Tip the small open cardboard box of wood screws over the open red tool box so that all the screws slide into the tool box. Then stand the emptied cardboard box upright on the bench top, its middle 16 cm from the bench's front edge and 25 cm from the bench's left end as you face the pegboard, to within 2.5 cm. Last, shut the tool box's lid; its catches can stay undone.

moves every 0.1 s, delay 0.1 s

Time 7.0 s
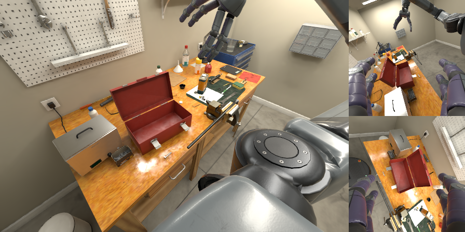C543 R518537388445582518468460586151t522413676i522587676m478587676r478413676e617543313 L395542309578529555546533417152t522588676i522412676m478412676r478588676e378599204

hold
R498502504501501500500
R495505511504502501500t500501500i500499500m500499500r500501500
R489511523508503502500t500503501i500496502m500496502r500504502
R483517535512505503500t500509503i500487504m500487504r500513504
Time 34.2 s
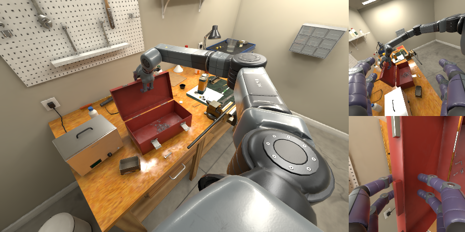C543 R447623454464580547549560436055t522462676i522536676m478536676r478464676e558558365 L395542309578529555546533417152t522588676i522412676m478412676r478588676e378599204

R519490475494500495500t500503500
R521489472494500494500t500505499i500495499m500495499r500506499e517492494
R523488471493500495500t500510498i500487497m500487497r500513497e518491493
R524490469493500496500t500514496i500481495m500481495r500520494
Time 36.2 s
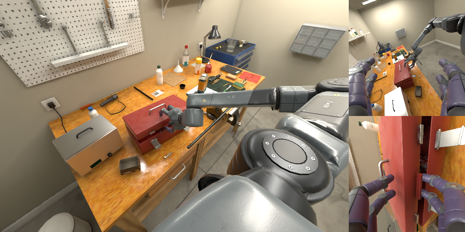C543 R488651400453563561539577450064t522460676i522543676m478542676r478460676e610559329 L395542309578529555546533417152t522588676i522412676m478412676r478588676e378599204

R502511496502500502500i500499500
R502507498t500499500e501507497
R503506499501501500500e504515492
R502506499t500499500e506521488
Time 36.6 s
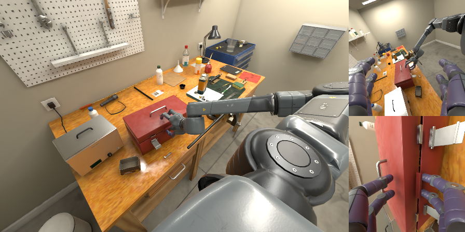C543 R489656399451560563537580452066t522458676i522544676m478544676r478458676e610562329 L395542309578529555546533417152t522588676i522412676m478412676r478588676e378600204

R502506498501500500500m500497500e505523486
R500504498501500501500i500497500e505521486
Rm500497500
Ri500499500m500499500
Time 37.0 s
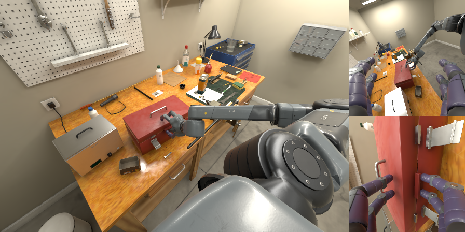C543 R489658398451559564535581453065t522458676i522542676m478542676r478458676e612571324 L395542309578529555546533417152t522588676i522412676m478412676r478588676e378599204

Ri500501500m500501500
hold
Rt500499500i500502500m500502500r500498500
R503499497498500498500i500502500
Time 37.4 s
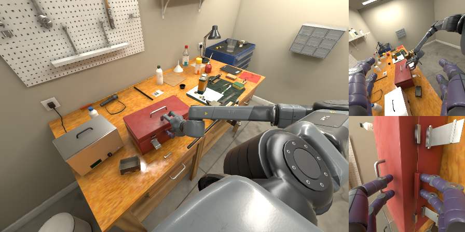C543 R489658398451559564536581453065t522458676i522542676m478542676r478458676e612572323 L395542309578529555546533417152t522588676i522412676m478412676r478588676e378599204

R505497494496500496500t500495500i500505500m500505500r500495500
R507492491492500494500t500496500
R508485490489500492500t500496500i500504500m500505500r500496500
R506477491487500490500t500495500i500505500m500505500r500495500
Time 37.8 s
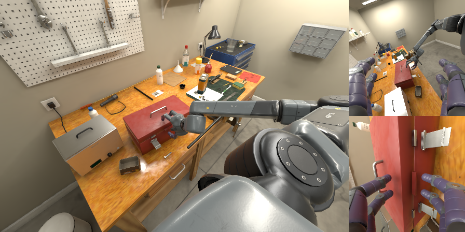C543 R492656395456568559541574446073t522454676i522546676m478546676r478454676e612568323 L395542309578529555546533417152t522588676i522412676m478412676r478588676e378599204

R504470494486500490500i500505500m500505500r500495500
R502464496486499490500t500493500i500507500m500507500r500493500
R500460498487499490500t500496500i500504500m500504500r500496500e494497511
R500458499488500491500t500493500i500507500m500507500r500493500e491500514
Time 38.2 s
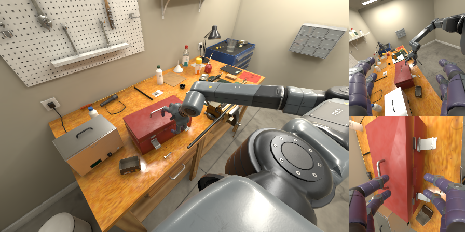C543 R494642392467584543551554433086t522447676i522552676m478553676r478447676e612563324 L395542309578529555546533417152t522588676i522412676m478412676r478588676e378600204

R499459500489500492500t500496500i500505500m500504500r500495500e489499517
R499468501492500494500t500495500i500505500m500505500r500495500
R499479501495500496500i500503500r500497500
R500490501
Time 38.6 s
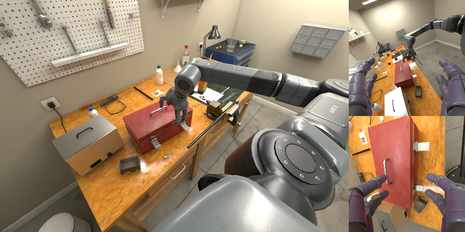C543 R495627392476592531556539427097t522441676i522558676m478558676r478442676e609562330 L395542309578529555546533417152t522588676i522412676m478412676r478588676e378599204

hold
hold
hold
hold
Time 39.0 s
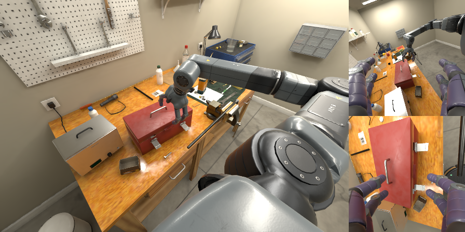C543 R494625392477593530556538427100t522440676i522559676m478559676r478441676e608562332 L395542309578529555546533417152t522588676i522412676m478412676r478588676e378599204

hold
hold
hold
hold
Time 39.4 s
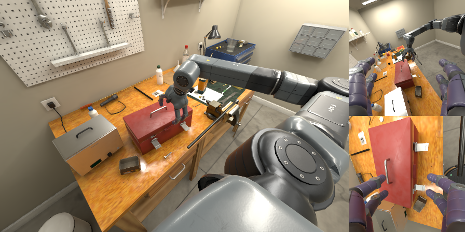C543 R494626392477593530556538427100t522440676i522559676m478559676r478441676e608562332 L395542309578529555546533417152t522588676i522412676m478412676r478588676e378599204

hold
hold
hold
hold
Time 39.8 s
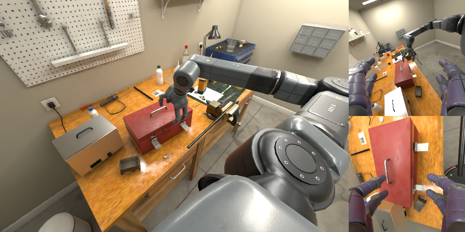C543 R494626392477593530556538427100t522440676i522559676m478559676r478441676e608562332 L395542309578529555546533417152t522588676i522412676m478412676r478588676e378599204

done
